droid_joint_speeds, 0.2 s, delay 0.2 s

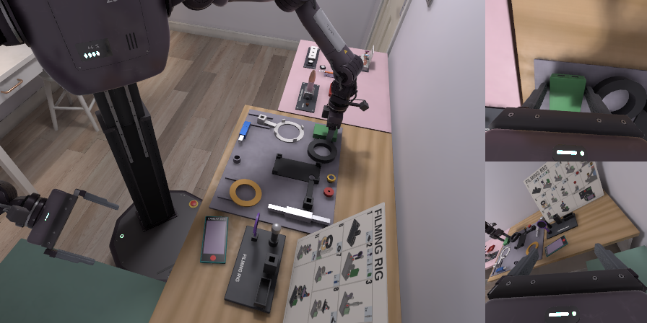R joints 96 88 -148 128 6 6 -101, 380 -163 217, 50 71 -50, 60 -70 -39, 110. L joints -6 80 -40 61 -44 11 -66, 241 660 21, 0 0 -100, 71 -71 0, 74. Torso joints 863. Base. Camera 807 -78 833, -56 35 -75, 50 86 3

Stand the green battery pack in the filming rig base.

[0.00, 0.00, 0.00, 0.00, 0.00, 0.00, 0.00, 0.00, 0.00, 0.00, 0.00, 0.00, 0.00, 0.00, 0.00, 0.58, 0.000, 0.000, 0.000, 0.00]
